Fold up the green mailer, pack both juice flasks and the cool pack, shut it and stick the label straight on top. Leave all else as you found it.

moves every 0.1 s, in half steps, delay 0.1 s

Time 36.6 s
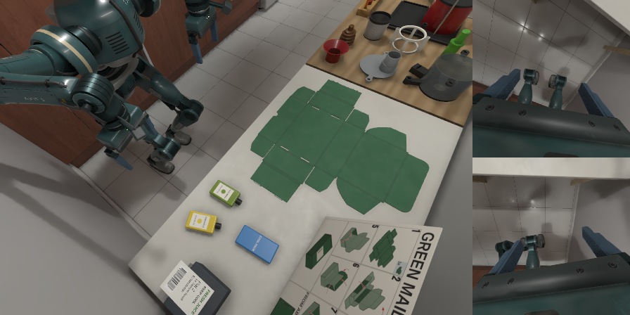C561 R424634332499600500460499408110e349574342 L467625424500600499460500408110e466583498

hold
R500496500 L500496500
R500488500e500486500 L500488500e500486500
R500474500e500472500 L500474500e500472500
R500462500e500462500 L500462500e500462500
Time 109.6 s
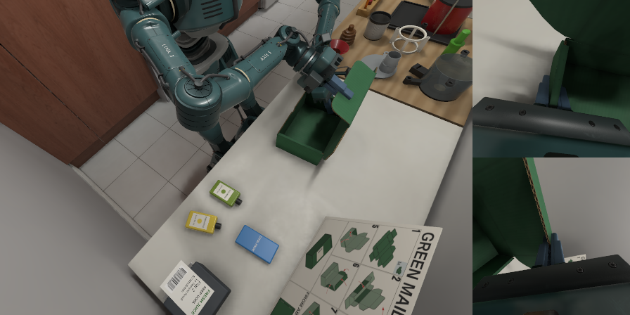C561 R565618354576541450534409477002e476582325 L578673392540588474446500416009e575611477

R505516497480502471500e508528509
R505518497479502472500
R507516495480502473500
R507516495482502472500
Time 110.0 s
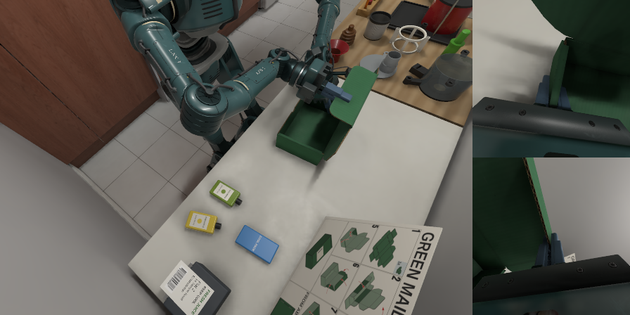C561 R566621353582515445512401492002e477588326 L578673392540588474446500416009e575611477

R507516495480502471500
R508516494480502471500
R508516494482502475500
R505510497489502485500e511514515
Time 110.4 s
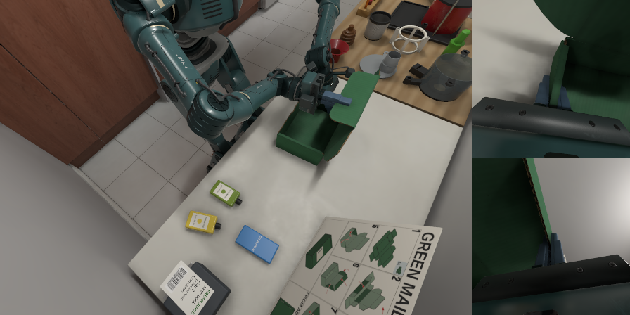C561 R567623353583491445492400505002e479596330 L578673392540588474446500416009e575611477

Re508500506
R501504498
hold
R500504500502500501540 L497508500495502493540
R489500507505500507540 L497498500495502493540
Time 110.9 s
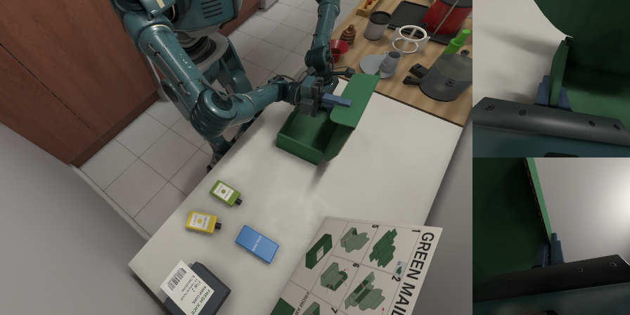C561 R567624352582482446485402510002e480598332 L578673392540588474446500416009e575611477

R474494515508502512540 L497490500498502493540
R459486518512502520540 L500490500497502495540
R447484521515500526540e476476475 L498490499495502496540
R436484517520500527540e472474474 L492480504498500499535
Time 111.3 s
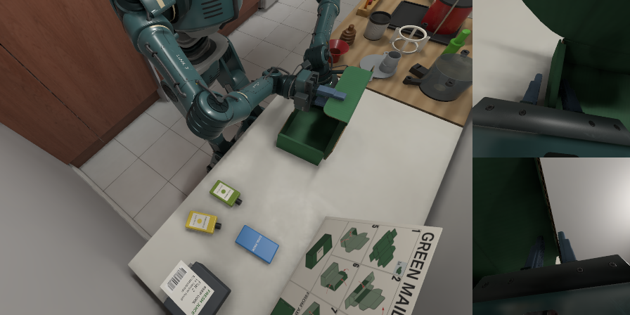C561 R563623355583490445492400505026e478596329 L577672392541587474445501417035e575611478

R432488513521502528534e468480476 L484462510
R432494501523508522500e465490479 L473438517502498501500
R431504487527514515500e460500480 L467422522
R439516473529518509500 L468418526500508503500
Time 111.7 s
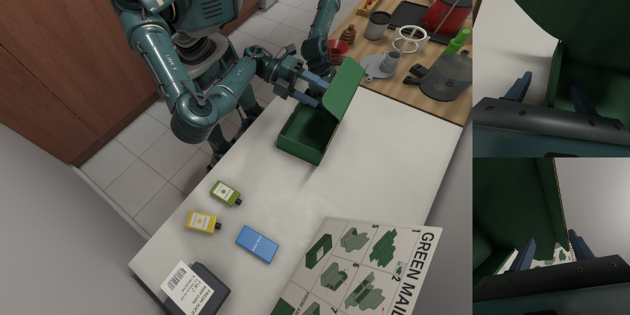C561 R547620358581519444514402487067e471592324 L574663394541587473445500416074e576608479

R446522465529522506500 L476422529500518503500
R448522465527522502500 L490436528499526502500
R448522462527522502500 L500448526497532500500
R450522463529522503500 L504456524497534500500e508458559
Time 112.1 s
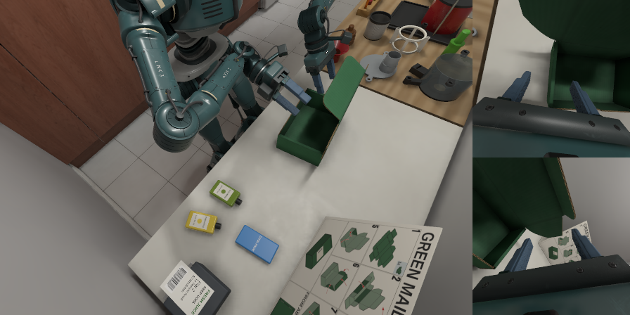C561 R534624351571535438514408464074e460595320 L568647400536588468436499424074e579601486

R451522465529522503500 L504462524497534500500e504458561
R451522465527524502500 L505462522496536499500
R451520465527524502500e446492489 L506462524496536499500
R453522466529522503500 L508464522497536500500
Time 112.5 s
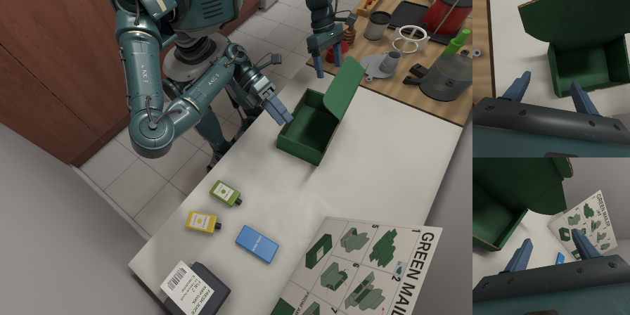C561 R523628343559550436508418443074e448595317 L569638405527586457417498444074e580592499

R453520466530522501500 L510464519497536500500
R451522465529524503500 L514466514497536500500
R452522468527522502500 L518470510497534500500
R453522466527522502500 L524474502494536501500
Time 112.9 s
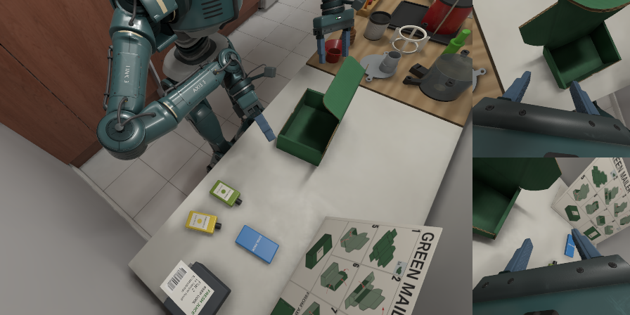C561 R512633336547564440497433426074e434593316 L571629410514585449405497468074e578586511

R453520466529522503500 L531478494496536499500
R453520466529522503500 L536482488496536499500
R451522465529522503500 L540482484496536499500
R451522465529522503500 L540484484497536500500
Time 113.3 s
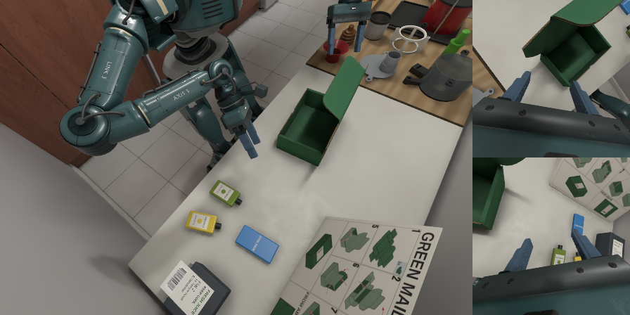C561 R502638329536577448484450415074e419588317 L578624409499583445400496495074e577583514

R450520463529522503500 L540486484497536500500
R450522463527522502500 L538486482496536499500
R448524465527522502500 L539486481496536499500
R448524465529522503500 L541484482496536499500
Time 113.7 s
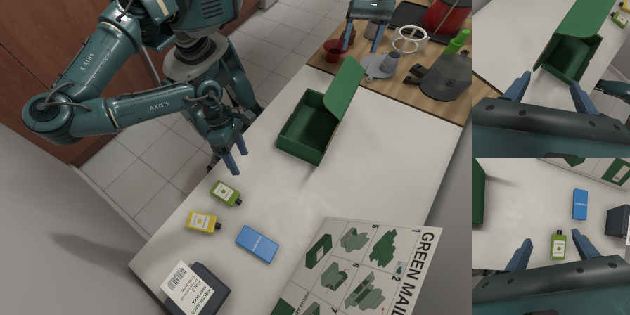C561 R490642321527588460470469410074e405582321 L586621405484582445403496522074e579584508

R453526466529522503500 L540486484496536499500e513496456
R463534472527522502500 L537486484497532497500
R473544480527522502500 L533488486497528497500
R486548491524520502500 L518494491498516499500
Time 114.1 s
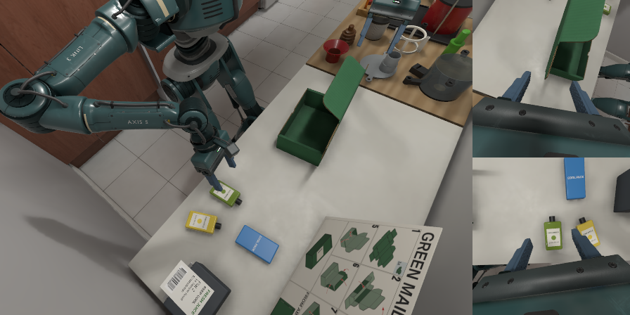C561 R480648314520595476455488412074e397577325 L595617401470580448412498547074e582584498

R497544497520516501500 L507498498
R500528500512508502500 L502500501498500499500
hold
R500500503500500500500 L500500500500500500500
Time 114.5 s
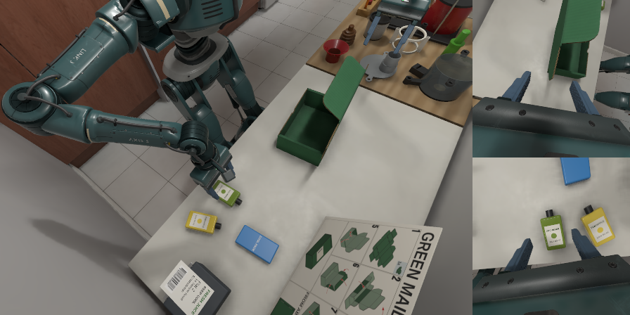C561 R478657312517598488445500417074e398579324 L598616400467580450416499554074e583584494

hold
R500504500
R498522499
R496544499500502500500
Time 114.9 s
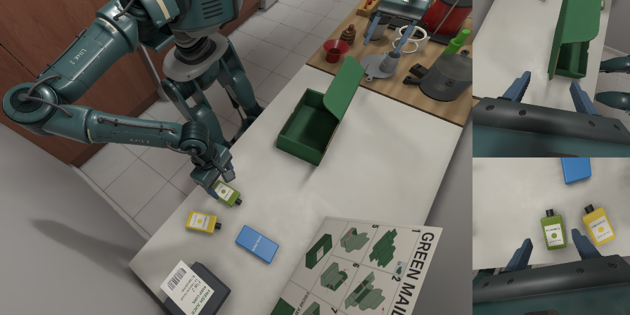C561 R478658313517598488445500417074e399579324 L598616400467580450416499554074e583584494

R496564499
R497574500500502500500
R497568500e523518491
R498550499
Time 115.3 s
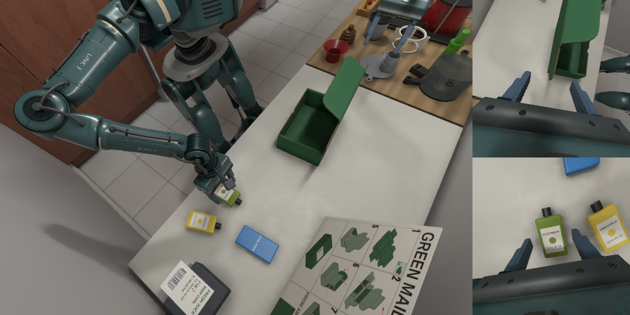C561 R477671312517598488444500417074e402583323 L598616400467580450416499554074e583584494

R501526498
hold
hold
R500500500500500500473
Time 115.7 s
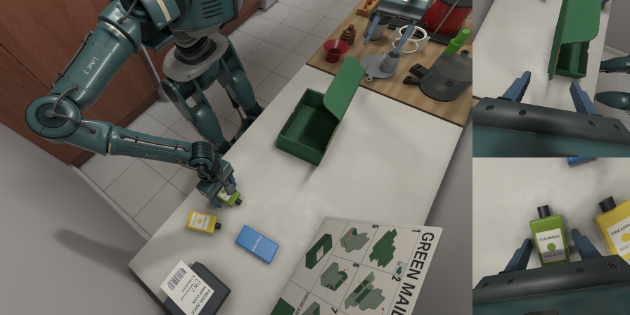C561 R477677312517598488443500418074e404585322 L598616400467580450416499554074e583584494

hold
R500500500501500498500
hold
hold
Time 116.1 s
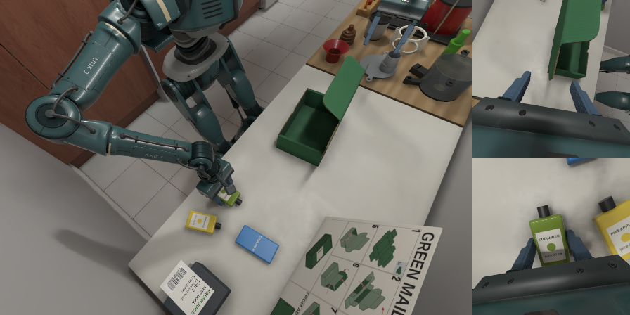C561 R477677312517598488443500417054e404585322 L598616400467580450416499554074e583584494

hold
hold
R502502501500500500504
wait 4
R500480500
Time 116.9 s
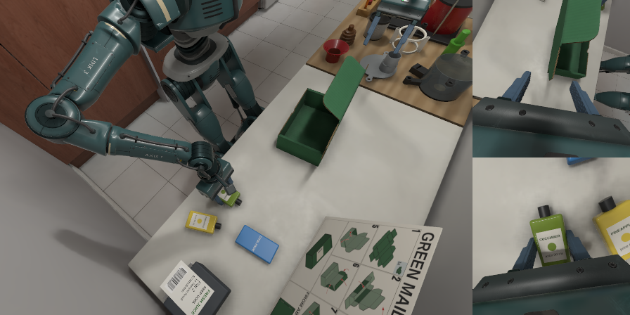C561 R477677312517598488443499418054e404585322 L598616400467580450416499554074e583584494

R500454500
R500424500
R500406500
R506400502
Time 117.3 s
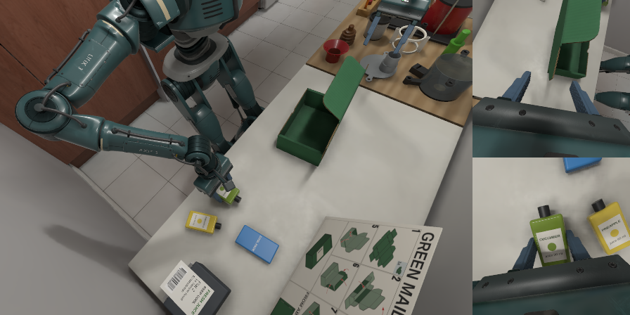C561 R477668312517598488443500418054e401581323 L598616400467580450416499554074e583584494

R517408511500498500500
R543434530
R570464547
R585488555
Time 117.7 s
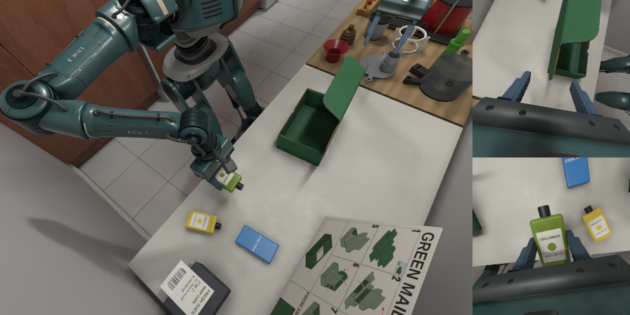C561 R480650314518598488444500417054e400578323 L598616400467580450416499554074e583584494

R586498556500498500500
R585500557e601528475
R586498559
R588498557
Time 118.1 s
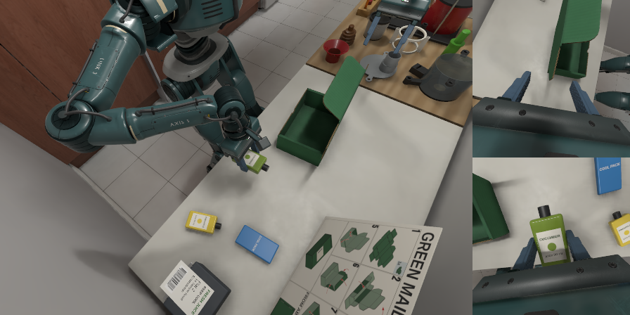C561 R501647328517598488445500417054e420586316 L598616400467580450416499554074e583584494

R586500559
R585500557500498500500
R585498557
R584498559e603510520
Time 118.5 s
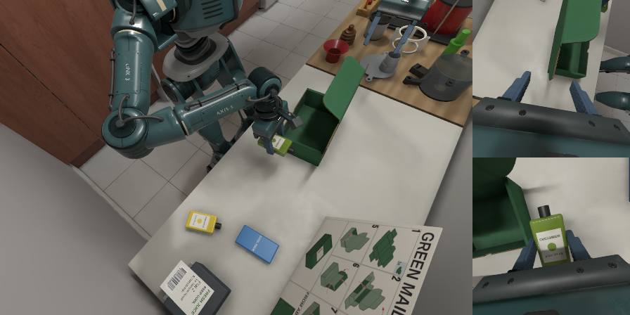C561 R518647339517598488445500417054e443592316 L598616400467580450416499554074e583584494

R583500563
R576502568
R571502574
R567502579
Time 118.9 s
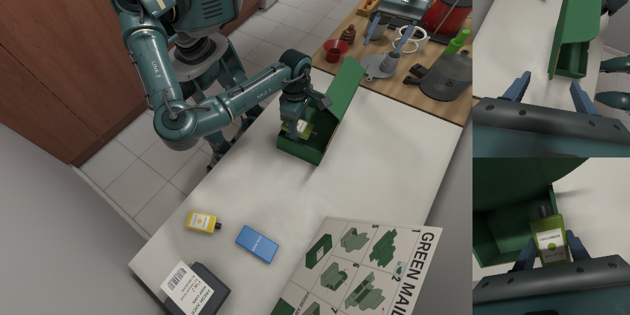C561 R537648353517598489445500416054e466594322 L598616400467580450416499554074e583584494

R565504578
R562514575e575506557
R556532567e562512557
R536560541e535524542
